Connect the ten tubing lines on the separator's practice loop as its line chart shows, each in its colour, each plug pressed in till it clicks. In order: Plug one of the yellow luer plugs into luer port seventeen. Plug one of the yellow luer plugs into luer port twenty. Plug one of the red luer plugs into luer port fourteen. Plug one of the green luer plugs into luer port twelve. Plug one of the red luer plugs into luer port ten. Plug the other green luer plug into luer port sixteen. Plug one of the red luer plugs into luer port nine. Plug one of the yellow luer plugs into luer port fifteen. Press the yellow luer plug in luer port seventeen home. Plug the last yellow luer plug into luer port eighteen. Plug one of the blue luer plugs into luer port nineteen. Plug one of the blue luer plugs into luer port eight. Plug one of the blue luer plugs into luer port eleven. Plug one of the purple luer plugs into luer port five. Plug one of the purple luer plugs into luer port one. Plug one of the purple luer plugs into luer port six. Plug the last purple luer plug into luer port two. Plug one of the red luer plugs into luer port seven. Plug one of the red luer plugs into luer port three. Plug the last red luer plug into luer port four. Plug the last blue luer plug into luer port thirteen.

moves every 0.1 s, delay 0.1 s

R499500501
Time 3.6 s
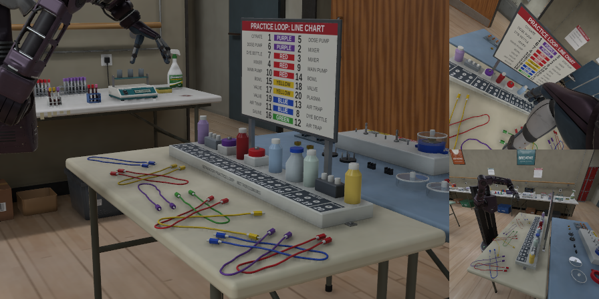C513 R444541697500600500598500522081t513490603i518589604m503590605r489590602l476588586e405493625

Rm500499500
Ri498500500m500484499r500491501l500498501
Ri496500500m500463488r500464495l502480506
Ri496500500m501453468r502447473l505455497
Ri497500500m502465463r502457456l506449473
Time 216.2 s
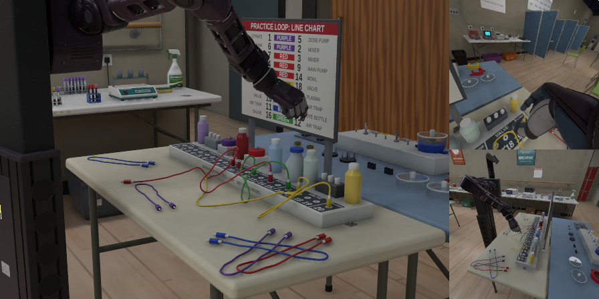C513 R544570627524585546586504449013t512521605i513558606m505537562r491534555l482533550e481491576

B500500497
B500500485
B501500467
B501500450
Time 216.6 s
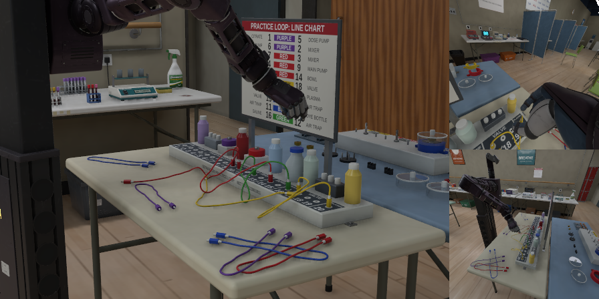C513 R543570623525585545585503447013t512521605i513558606m505537562r491534555l482533550e480491575

B502500441
B501500438
B501500444
B501500458
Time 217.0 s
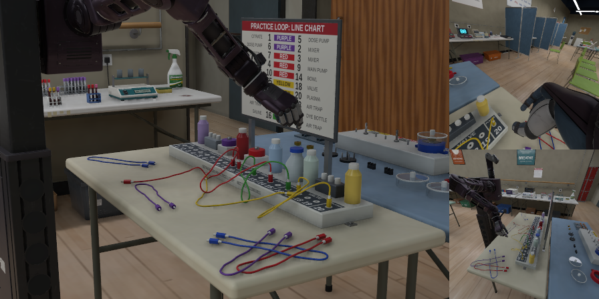C513 R537570597532585541575504434013t512521605i513558606m505537562r491534555l482533550e468491561

B501500476
hold
hold
hold
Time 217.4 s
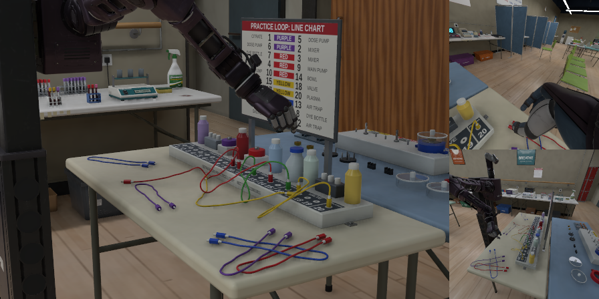C513 R534570588535585539570503429013t512521605i513558606m505537562r491534555l482533550e460491555

hold
R499499502
R498498506
R497496513499499500500
R491489524493494499500
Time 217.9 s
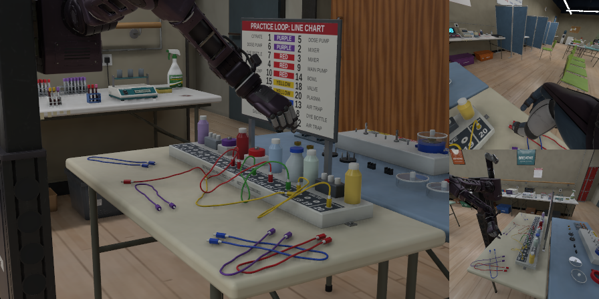C513 R534570589535585539571503429013t512521605i513558606m505537562r491534555l482533550e461491555

R484481533486488497500
R479477536480482496500
R479479535477480495500
R483486532476479495500
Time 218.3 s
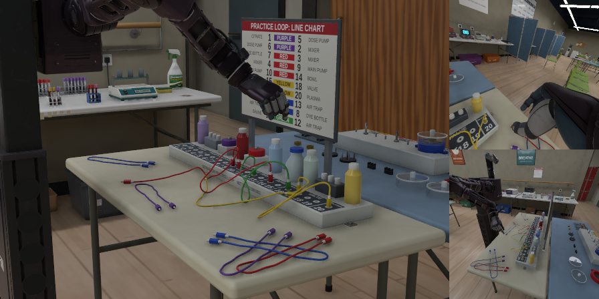C513 R529564599533590529580490440013t512521605i513558606m505537562r491534555l482533550e461490556

R486493532476478495500
R491501530476478495500
R494508529477479495500
R496514528477480496500
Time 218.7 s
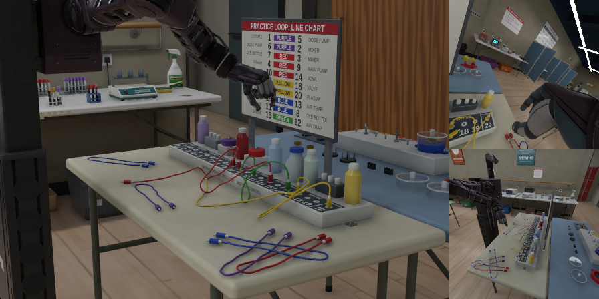C513 R523560611534594508591470473013t512521605i513558606m505537562r491534555l482533550e464498556

R498517528477480496500
R500521528477480495500
R502526528477479495500
R505532528476479495500
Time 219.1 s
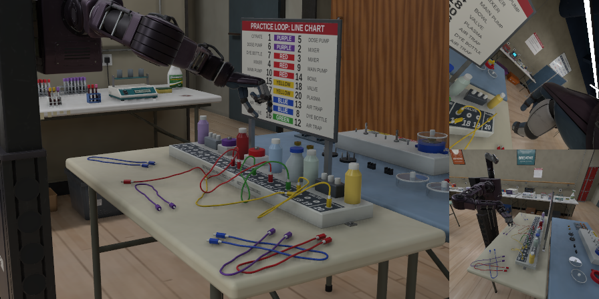C513 R522567621540591489592461509013t512521605i513558606m505537562r491534555l482533550e465523559

R507537528476479495500
R509542527476479495500
R511546525478479495500
R514550523478480495500
